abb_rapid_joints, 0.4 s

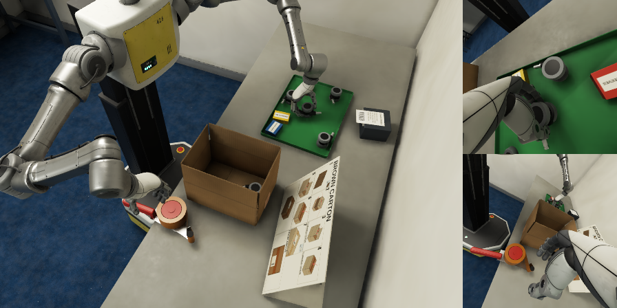R joints 15 72 6 121 105 -98 -42, 461 -423 1083, -2 -17 -98, 11 98 -17, 60, tips 12 13 134, 25 89 135, 6 89 136, -11 89 131. L joints 50 72 -77 102 90 -54 -109, 567 416 822, 48 13 -87, 67 59 45, 47, tips 14 -20 133, 25 -85 135, 6 -82 135, -11 -80 131. Torso joints 789. Base. Camera 964 -682 1992, -36 48 -80, 81 59 -1
T_ROB_R: MoveAbsJ [15.4,71.5,6.4,121.0,105.2,-97.8,-41.7], vmax, fine, tool0;
T_ROB_R: g_MoveTo 59.9;
T_ROB_R: Set_thumb [12.4,13.0,133.9];
T_ROB_R: Set_index [24.6,89.0,135.2];
T_ROB_R: Set_middle [6.4,89.2,135.7];
T_ROB_R: Set_ring [-11.1,89.2,131.5];
T_ROB_L: MoveAbsJ [49.6,72.3,-76.7,102.0,90.4,-54.1,-109.4], vmax, fine, tool0;
T_ROB_L: g_MoveTo 47.2;
T_ROB_L: Set_thumb [13.6,-20.2,133.4];
T_ROB_L: Set_index [24.7,-85.1,135.4];
T_ROB_L: Set_middle [6.1,-82.1,134.8];
T_ROB_L: Set_ring [-11.2,-79.6,131.5];
Set_torso [788.6];
Set_base [0.0,0.0,0.0];

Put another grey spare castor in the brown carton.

T_ROB_R: MoveAbsJ [15.4,71.6,6.5,121.1,105.2,-97.8,-41.7], vmax, fine, tool0;
T_ROB_R: Set_thumb [12.9,13.0,133.9];
T_ROB_R: Set_index [24.5,88.9,135.2];
T_ROB_R: Set_middle [6.4,89.6,135.8];
T_ROB_R: Set_ring [-11.1,89.0,131.5];
T_ROB_L: MoveAbsJ [53.9,76.4,-76.3,107.1,93.3,-57.2,-107.3], vmax, fine, tool0;
T_ROB_L: g_MoveTo 20.3;
T_ROB_L: Set_thumb [15.5,-42.7,129.5];
T_ROB_L: Set_index [23.6,-67.8,133.2];
T_ROB_L: Set_middle [6.2,-70.8,133.6];
T_ROB_L: Set_ring [-11.2,-73.4,131.5];
Set_base [0.1,-0.2,0.0];
